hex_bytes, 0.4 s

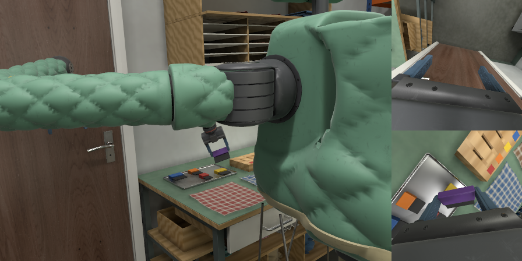R 99 427 1578, 33 92 20, 94 -32 -6, 79. L -467 187 1115, 0 100 0, -83 0 -56, 110. Base. Camera 1346, -1 19 98, 100 6 0

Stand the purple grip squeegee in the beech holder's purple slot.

9FBAAE93C7159EFA925F3800800800800800800000800800800
